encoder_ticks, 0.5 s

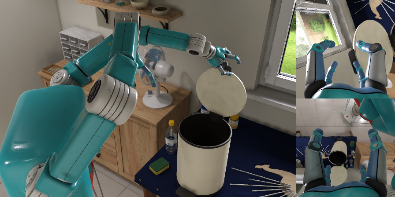R joints 142 34 -82 78 143 -100 -11, 291 11 1491, 0 0 -100, 0 100 0, 126, tips 0 -73 123, 72 0 123, 0 72 123, -72 0 123. L joints 116 44 -113 59 -93 48 -77, 739 272 1386, 79 17 -59, -27 -77 -58, 70, tips 0 42 123, 41 0 123, 0 -41 123, -40 0 124. Torso joints 626. Camera 225 -846 2023, 11 82 -56, 99 -15 -3
3660,2435,1119,2939,3671,905,1926,126,0,-73,123,72,0,123,0,72,123,-72,0,123,3371,2548,758,2717,988,2598,1173,70,0,42,123,41,0,123,0,-41,123,-40,0,124,626

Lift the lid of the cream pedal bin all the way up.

3659,2433,1118,2936,3671,904,1925,126,0,-73,123,72,0,123,0,72,123,-72,0,123,3356,2539,765,2679,999,2592,1142,70,0,42,123,42,0,123,0,-42,123,-42,0,123,626
